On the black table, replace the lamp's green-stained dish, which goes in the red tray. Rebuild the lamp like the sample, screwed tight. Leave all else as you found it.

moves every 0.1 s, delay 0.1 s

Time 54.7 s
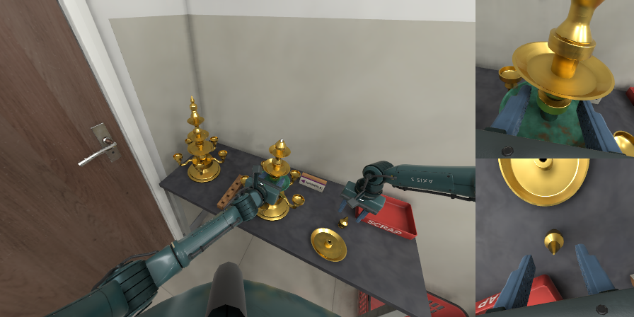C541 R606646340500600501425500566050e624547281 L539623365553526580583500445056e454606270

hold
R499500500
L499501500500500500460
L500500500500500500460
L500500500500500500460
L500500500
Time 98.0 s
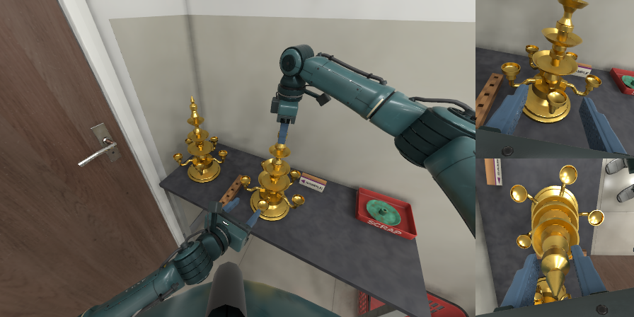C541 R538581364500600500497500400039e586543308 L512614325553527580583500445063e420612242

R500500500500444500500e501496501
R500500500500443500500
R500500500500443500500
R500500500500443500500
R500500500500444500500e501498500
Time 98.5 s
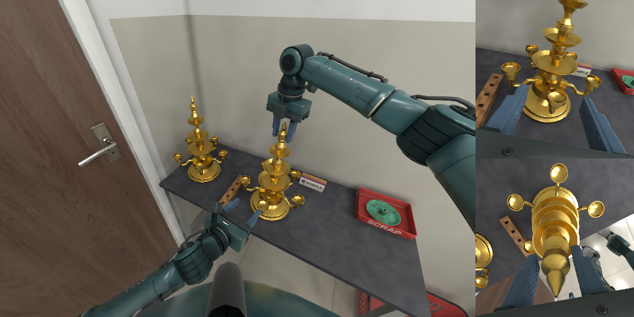C541 R538581364500600500585500447039e587542308 L512614325553527580583500445063e420612242

R500499500500444500500
R500499500500443500500
R500500500500443500500
R500500500500444500500e501496500 Le500501500
R500500500500444500500
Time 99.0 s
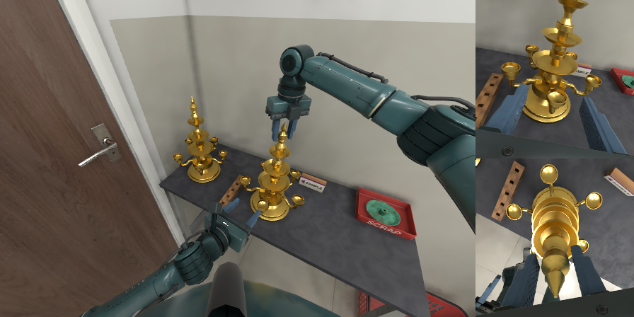C541 R538581364500600500589500546039e587541307 L512615325553527580583500445063e420612242

R500500500500443500500
R500500500500443500500
R500500500500443500500
R500500500500443500500e501496499
R500500499500444500500
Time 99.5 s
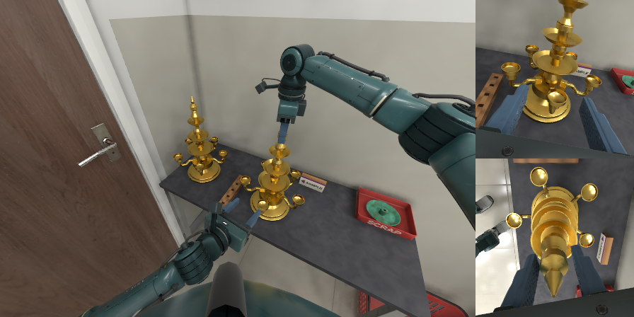C541 R538581364500600500505500600039e587540307 L512614325553527580583500445063e420612242

R501499500501444500500
R500500500500443500500
R500500500500443500500
R499500500500444500500e500497500 Le500501500
R500500500501444500500
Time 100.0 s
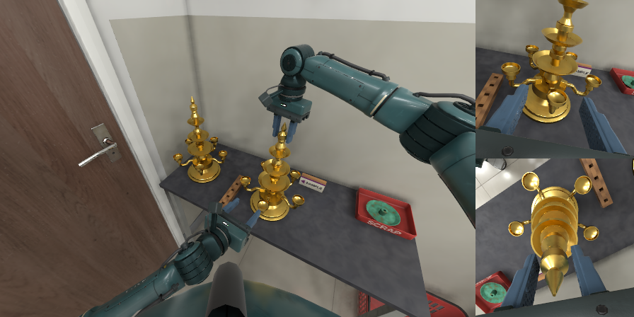C541 R538581363500600500416500555039e587540307 L512615325553527580583500445063e420612242

R500499500501443500500
R501500500500443500500
R500500500500444500500
R500500500500447500500e500497500
R500500500500466500500
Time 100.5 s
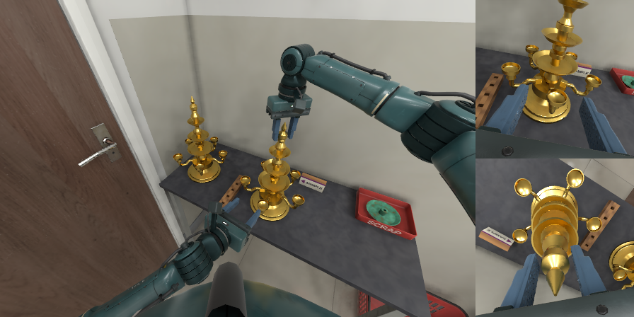C541 R538581363500600500406500466039e587540307 L512614325553527580583500445063e420612242

R500499500500488500500
hold
R500500500500500500461
hold
hold
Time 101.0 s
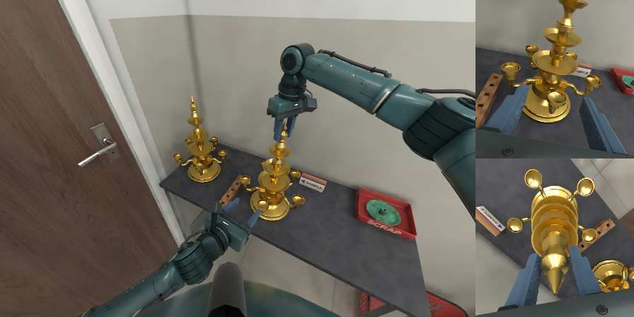C541 R538580363500600500415500448030e587539307 L512614325553527580583500445063e420612242

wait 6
R500501501
hold
hold
R501501501500523500500
R501501501500546500500
R500501501500556500500
R500501501500558500500e501499499
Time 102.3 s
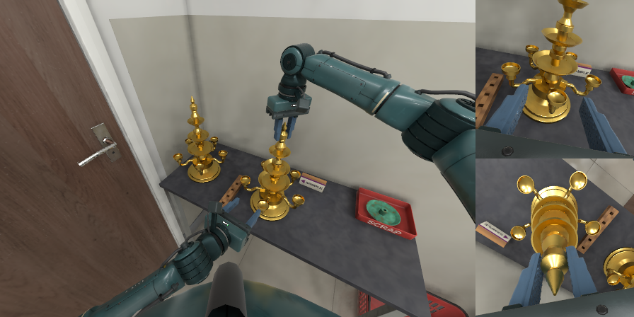C541 R538580364500600500401500487028e587540308 L512614325553527580583500445063e420612242

R500501501500558500500
R500501501500558500500
R500501501500558500500
R500501501500557500500e501500499
R500501501500557500500
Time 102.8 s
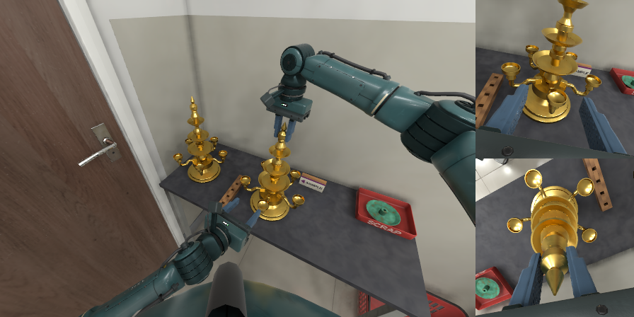C541 R538580364500600500439500579028e587540308 L512614325553527580583500445063e420612242

R500501501500558500500
R500501501500558500500
R500501501500558500500e500500499
R500501501500557500500
R500501501500557500500
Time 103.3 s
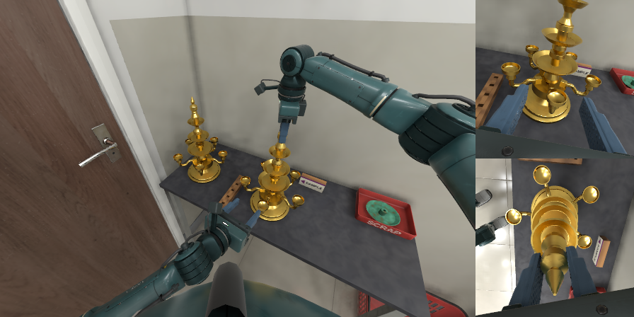C541 R538580364500600500538500593028e587540308 L512614325553527580583500445063e420612242

R500501501500558500500
R500501501500557500500e500501500
R500501501500557500500
R500501501500557500500
R500501501500557500500e501501500
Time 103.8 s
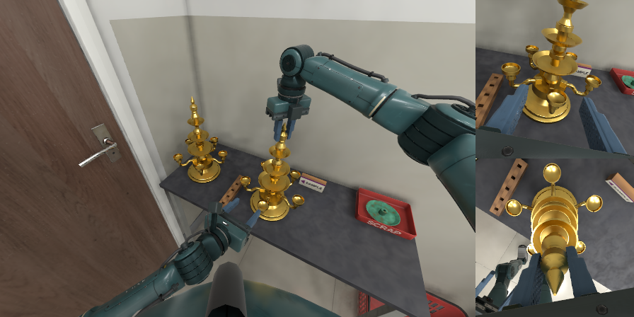C541 R538581364500600500597500525028e587542308 L512615325553527580583500445063e420612242

R500501501500557500500
R500501501500558500500
R500501501500558500500e501502500
R500501501500557500500
R500501501500557500500
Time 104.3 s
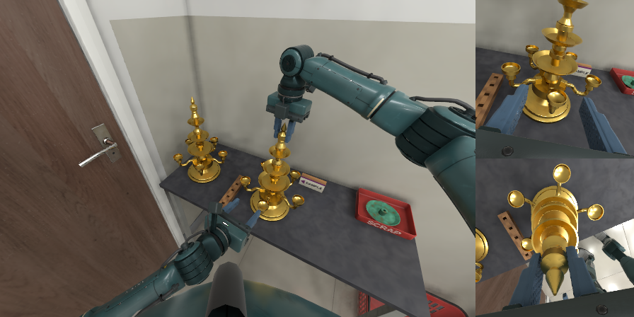C541 R538580364500600500562500422028e586542308 L512614325553527580583500445063e420612242

R501501501500557500500e501501500
R501501501500557500500
R501501501500557500500
R500501501500553500500
R500501501500534500500
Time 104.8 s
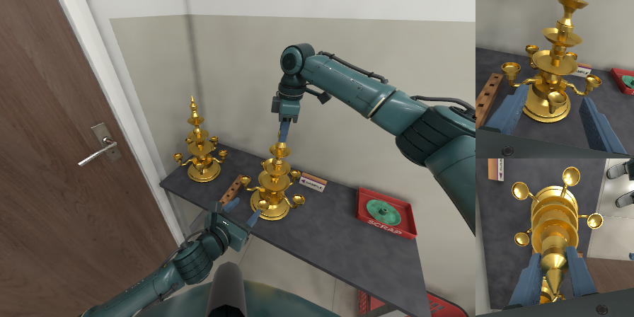C541 R538580364500600500464500407028e586543308 L512614325553527580583500445063e420612242

R500501501500513500500
hold
hold
R501501501500499500511
hold
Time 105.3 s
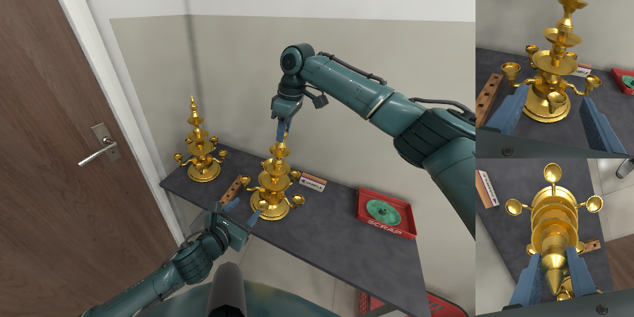C541 R538580364500600500446500416029e586543308 L512614325553527580583500445063e420612242

R500501500
hold
R500500500500496500500e502496499
R500500500500477500500
R500499500500456500500
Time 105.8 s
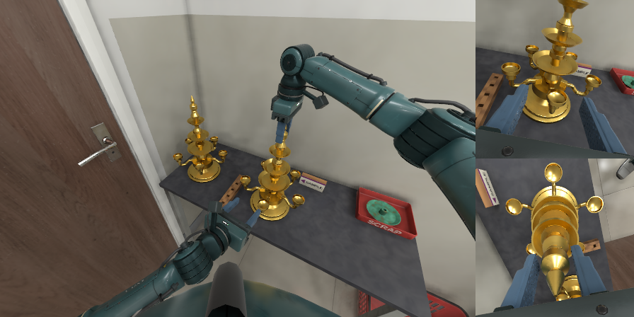C541 R538581364500600500451500413039e587543308 L512614325553527580583500445063e420612242

R500500500500446500500
R500500500500444500500
R500500500500443500500e503497499
R500500500500443500500
R500500500500443500500
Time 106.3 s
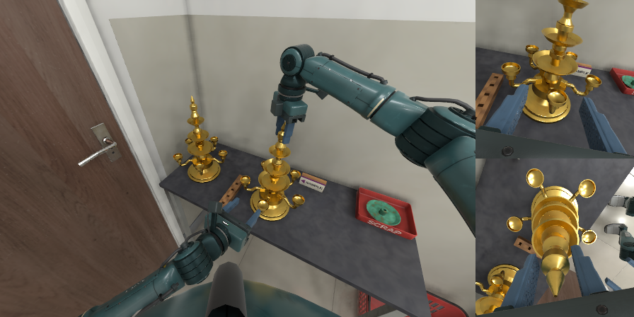C541 R538581364500600500547500411039e587542308 L512614325553527580583500445063e420612242

R500500500500443500500
R500500500500443500500e501498500
R500500500500444500500
R500500500500443500500
R500500500500443500500e501497500 Le500501500
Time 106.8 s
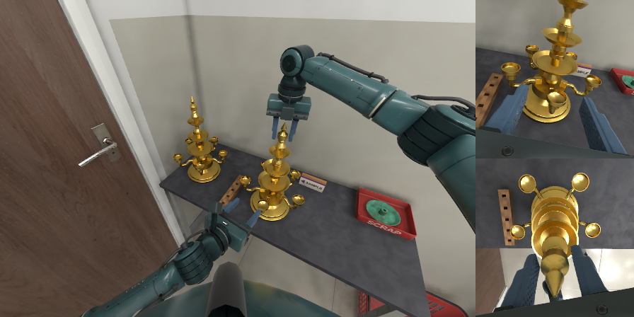C541 R538581364500600500600500495039e587542308 L512615325553527580583500445063e420612242

R500500500500443500500
R500500500500444500500
R500500500500444500500
R500500500500443500500e501497499
R500500500500443500500
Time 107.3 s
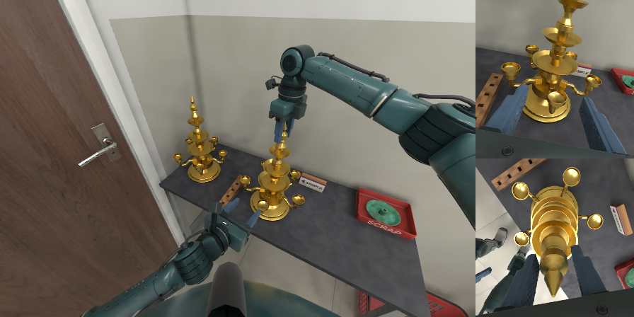C541 R538581364500600500554500584039e587541307 L512614325553527580583500445063e420612242

R500500500500444500500
R500500500500443500500
R500500500500443500500
R500500500500443500500e501496499
R500500500501443500500
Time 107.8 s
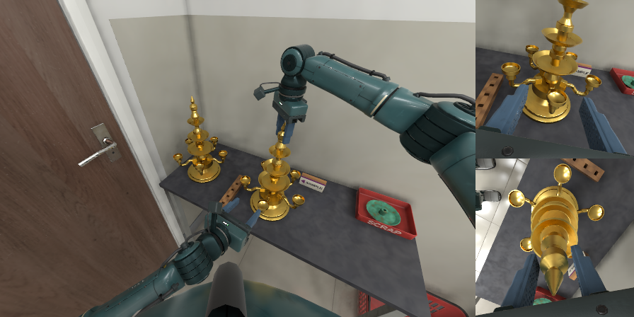C541 R538581364500600500464500593039e587541307 L512614325553527580583500445063e420612242

R500499500501443500500
R500500500500443500500
R499500500500444500500
R500500500500444500500e500497500
R500500500500443500500
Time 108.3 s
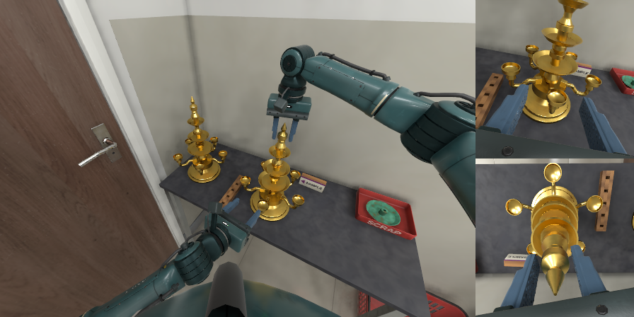C541 R538581364500600500400500506039e587540307 L512615325553527580583500445063e420612242

R500500500500447500500
R500500500500467500500
R500500500500487500500
hold
R500500500500500500461
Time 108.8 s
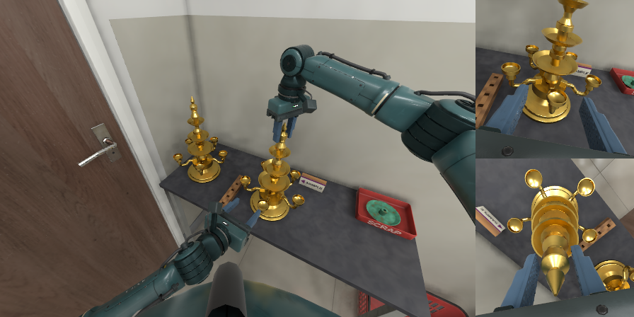C541 R538581364500600500415500447039e587539307 L512614325553527580583500445063e420612242

hold
hold
hold
hold
hold
R501500500500524500500
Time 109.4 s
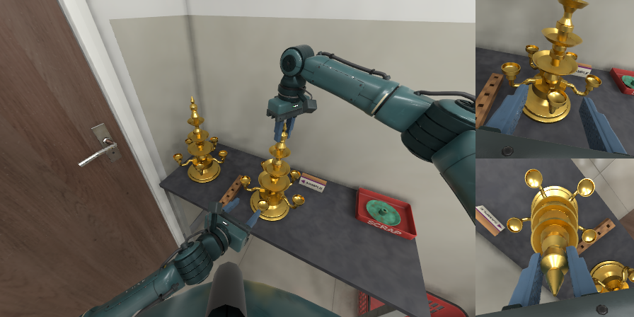C541 R538581364500600500415500447029e587540307 L512614325553527580583500445063e420612242

R501500500500547500500e502499499
R500500500500556500500 Le499501502
R500500500500556500500e501499499
R500500500500557500500
R500500500500557500500
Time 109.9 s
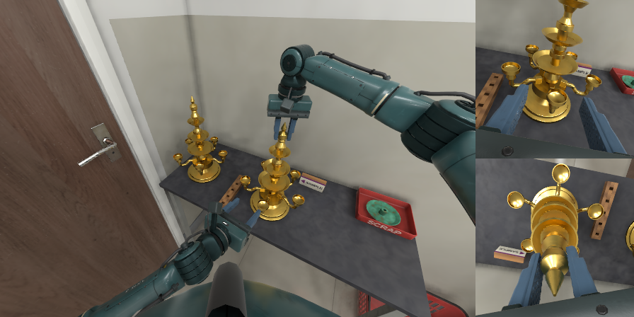C541 R538581364500600500402500519029e587539307 L512614325553527580583500445063e420612242

R500500500500557500500
R500500500500557500500
R500500500500557500500e500498500
R500500501500557500500
R500500501500557500500
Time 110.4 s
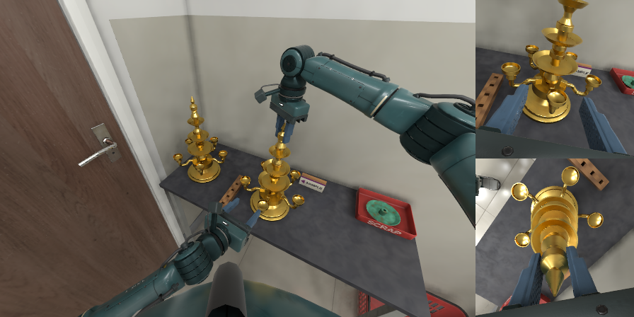C541 R538581363500600500467500594029e587540307 L512615325553527580583500445063e420612242

R500500501500556500500
R500500501500556500500
R500500501500557500500e499500500
R500500501500557500500
R500500501500557500500
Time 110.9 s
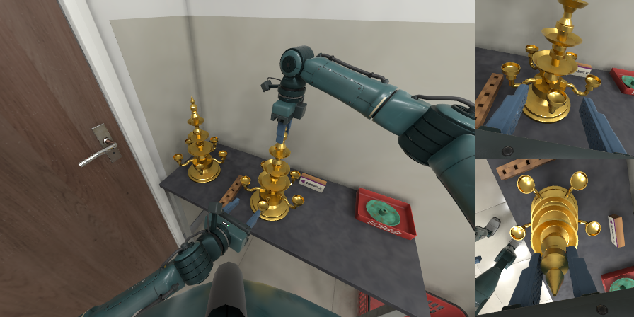C541 R538582364500600500572500569029e587541308 L512615325553527580583500445063e420612242

R500500501500557500500e500500500 Le500501500
R500500501500557500500
R500500501500557500500 L500500500
R500500501500557500500e500501501
R500500501500557500500
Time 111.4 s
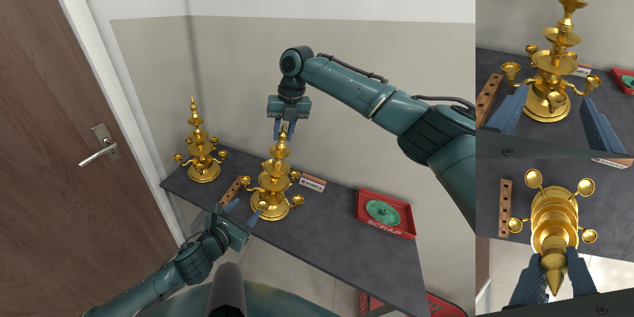C541 R538581363500600500596500473029e587542308 L512615325553527580583500445063e420612242

R501500501500557500500
R501500501500557500500e501501500
R501500501500557500500
R501500501500557500500
R501500501500557500500
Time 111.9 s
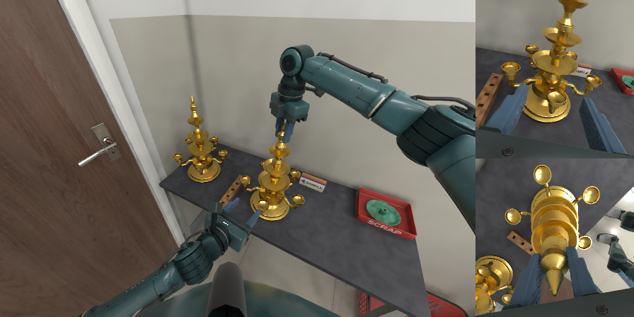C541 R538581363500600500525500403029e587542308 L512614325553527580583500445063e420612242

R501500501500557500500e500501500
R501501501500553500500
R501500501500534500500
hold
hold
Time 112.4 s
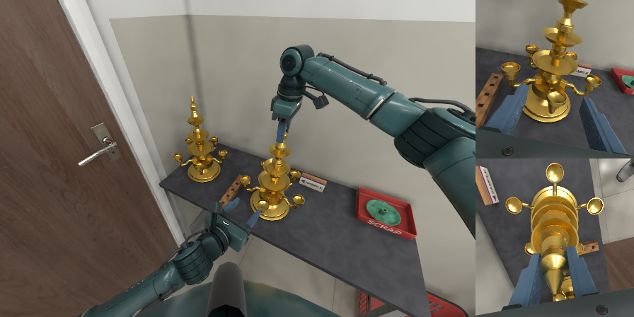C541 R538581364500600500446500416029e586543308 L512614325553527580583500445063e420612242

hold
R501500501500500500510
hold
hold
hold
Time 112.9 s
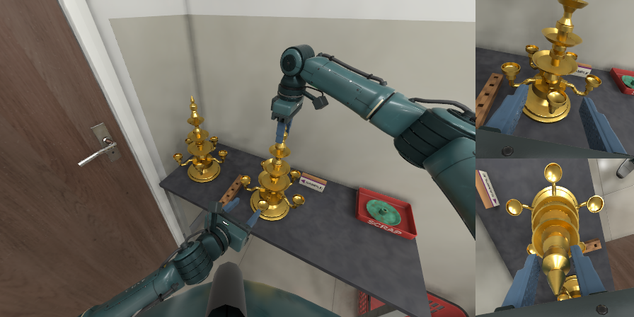C541 R538581364500600500445500416039e586543308 L512614325553527580583500445063e420612242

R499500499500487500500
R499500499500465500500
R500500500500449500500e502496499
R500500500500444500500
R500500500500444500500
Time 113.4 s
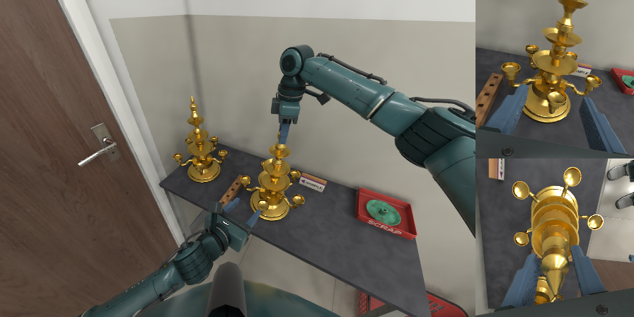C541 R538581364500600500507500400039e587542308 L512614325553527580583500445063e420612242

R500501500500444500500
R500500500500443500500e501498500
R500500500500443500500
R500500500500443500500
R500500500500444500500e501497501
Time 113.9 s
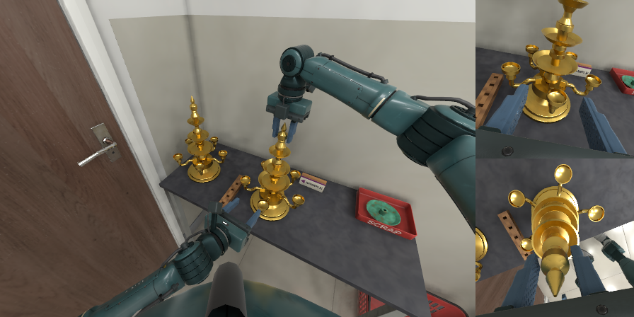C541 R538581364500600500589500455039e587542308 L512614325553527580583500445063e420612242

R500500500500444500500
R500500500500443500500
R500500500500443500500
R500500500500443500500e500496500 Le500501500
R500500500500444500500
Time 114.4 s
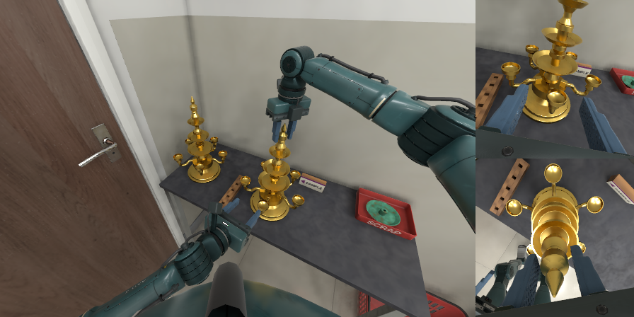C541 R538582364500600500584500554039e587541307 L512615325553527580583500445063e420612242

R500499500500443500500
R500500500500443500500
R500501500500444500500
R500500500500444500500e501496499
R500500500500443500500
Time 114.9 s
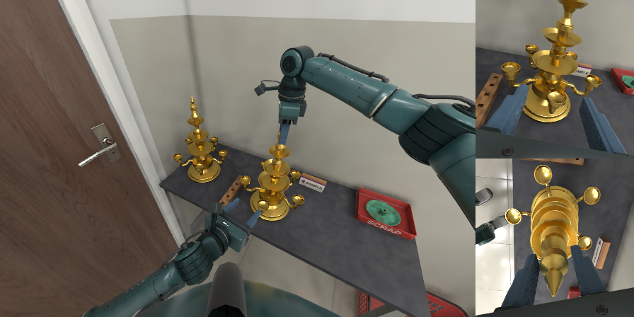C541 R538582363500600500496500600039e587541307 L512615325553527580583500445063e420612242

R500499500501443500500
R500500500500443500500
R500500500500443500500
R500500500500444500500
R500500500501443500500e502496499
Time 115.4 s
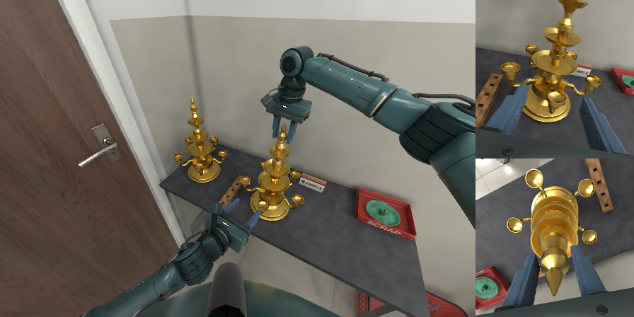C541 R538582363500600500411500546039e587541307 L512615325553527580583500445063e420612242

R500500500501444500500
R500500500500444500500
R500500500500443500500
R500500500500455500500
R500500500500478500500
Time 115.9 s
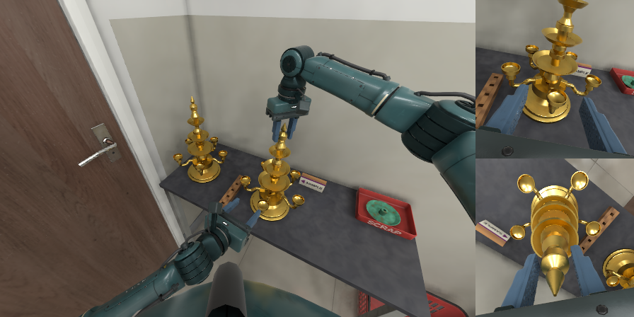C541 R538581364500600500410500457039e587540307 L512615325553527580583500445063e420612242

hold
hold
R500500500500500500461
hold
hold
hold
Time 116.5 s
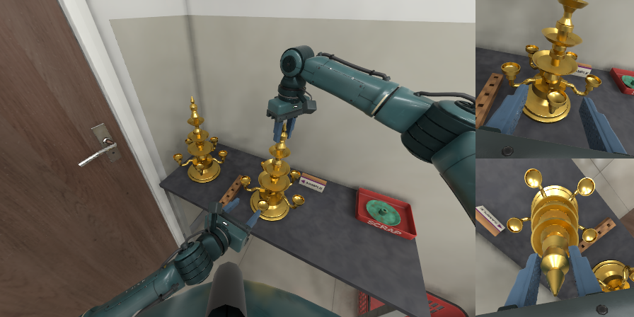C541 R538581364500600500415500447030e587540307 L512615325553527580583500445063e420612242

hold
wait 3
R501500500500523500500e499497501
R501500500500547500500 Le499501501
R501500500500556500500
R500500500500556500500
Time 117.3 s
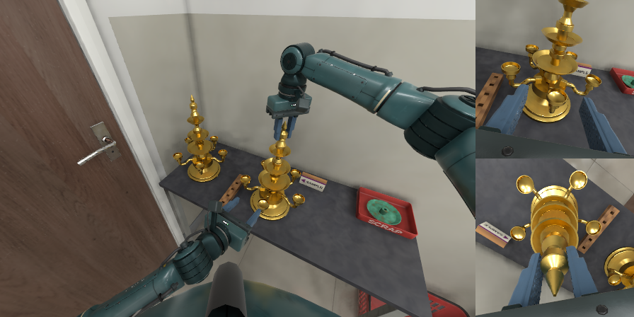C541 R538581363500600500401500488029e588538307 L513614325553527580583500445063e420612242

R500500500500557500500
R500500500500557500500
R500500500500557500500
R500500500500557500500
R500500500500556500500e501499499
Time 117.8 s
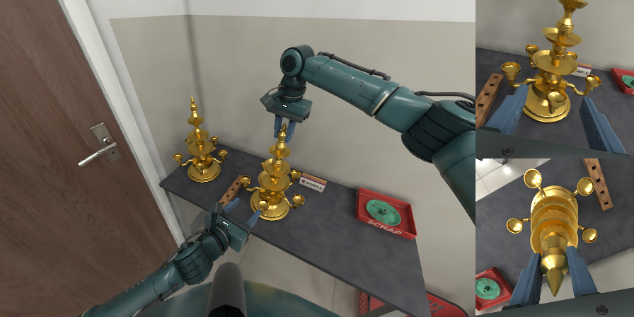C541 R538581364500600500440500580029e587540307 L512614325553527580583500445063e420612242

R500500500500556500500
R500500501500557500500
R500500501500557500500
R500500501500557500500e499500500
R500500501500557500500
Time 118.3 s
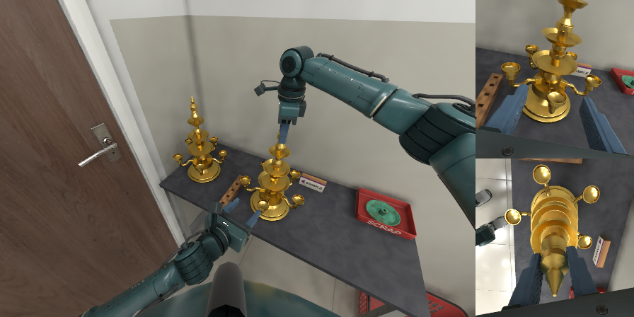C541 R538581364500600500538500592029e587541308 L512615325553527580583500445063e420612242

R500500501500557500500
R500500501500557500500e499501500
R500500501500556500500
R500500501500557500500
R500500501500557500500e501500499
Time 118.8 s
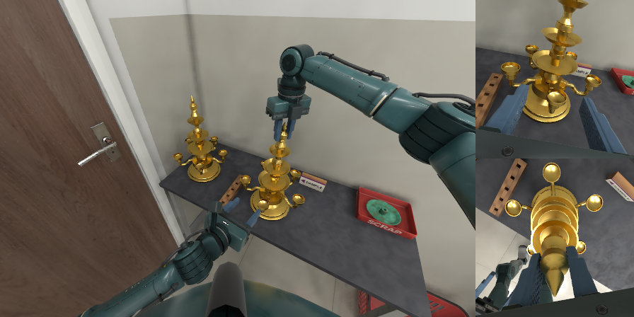C541 R538581363500600500597500524029e587541308 L512614325553527580583500445063e420612243

R500500501500557500500
R500500501500557500500
R501500501500557500500e500501501
R501500501500556500500
R501500501500557500500
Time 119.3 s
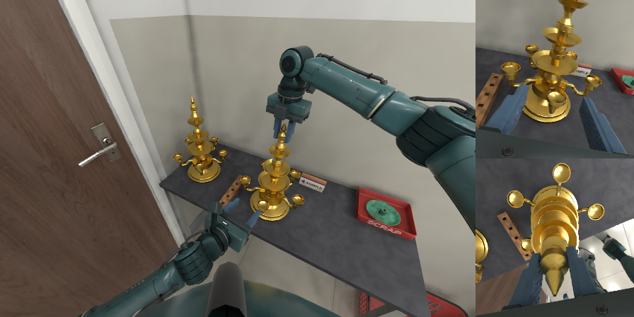C541 R538581363500600500570500428029e587542308 L512614325553527580583500445063e420612242

R501500501500557500500
R501500501500557500500e500501500
R501500501500557500500
R501500501500553500500
R501500501500534500500
